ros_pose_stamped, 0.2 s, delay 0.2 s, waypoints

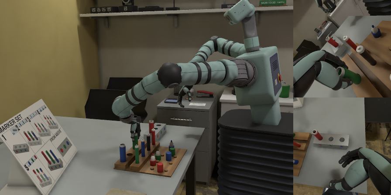R 394 2 172, -46 62 -64, 77 -8 -63, 44, tips 13 11 104, 20 68 105, 6 67 105. L 501 357 80, 0 0 -100, -13 99 0, 20, tips 12 -21 105, 20 -54 106, 5 -54 105. Base. Camera -231 1541 610, 48 -85 -24, -88 -48 -3
right_pose: {position: {x: 0.3944, y: 0.0020, z: 0.1718}, orientation: {x: -0.736, y: -0.528, z: 0.006, w: 0.423}}
right_gripper: {position: 0.0440}
right_thumb: {thumb_x: 0.0128, thumb_y: 0.0110, thumb_z: 0.1044}
right_index: {index_x: 0.0199, index_y: 0.0678, index_z: 0.1051}
right_middle: {middle_x: 0.0057, middle_y: 0.0674, middle_z: 0.1049}
left_pose: {position: {x: 0.5006, y: 0.3566, z: 0.0799}, orientation: {x: 0.065, y: -0.998, z: -0.002, w: 0.001}}
left_gripper: {position: 0.0200}
left_thumb: {thumb_x: 0.0121, thumb_y: -0.0212, thumb_z: 0.1047}
left_index: {index_x: 0.0204, index_y: -0.0535, index_z: 0.1060}
left_middle: {middle_x: 0.0051, middle_y: -0.0541, middle_z: 0.1053}
base: {forward: 0.0000, left: 0.0000, turn_left: 0.000}

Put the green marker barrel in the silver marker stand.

right_pose: {position: {x: 0.3949, y: 0.0014, z: 0.1719}, orientation: {x: -0.736, y: -0.528, z: 0.006, w: 0.423}}
right_gripper: {position: 0.0435}
right_thumb: {thumb_x: 0.0129, thumb_y: 0.0117, thumb_z: 0.1050}
right_index: {index_x: 0.0198, index_y: 0.0679, index_z: 0.1048}
right_middle: {middle_x: 0.0055, middle_y: 0.0667, middle_z: 0.1054}
left_pose: {position: {x: 0.5006, y: 0.3566, z: 0.0819}, orientation: {x: 0.065, y: -0.998, z: -0.002, w: 0.001}}
left_gripper: {position: 0.0058}
left_thumb: {thumb_x: 0.0132, thumb_y: -0.0300, thumb_z: 0.1027}
left_index: {index_x: 0.0195, index_y: -0.0483, index_z: 0.1045}
left_middle: {middle_x: 0.0050, middle_y: -0.0518, middle_z: 0.1044}
base: {forward: -0.0001, left: -0.0001, turn_left: 0.000}
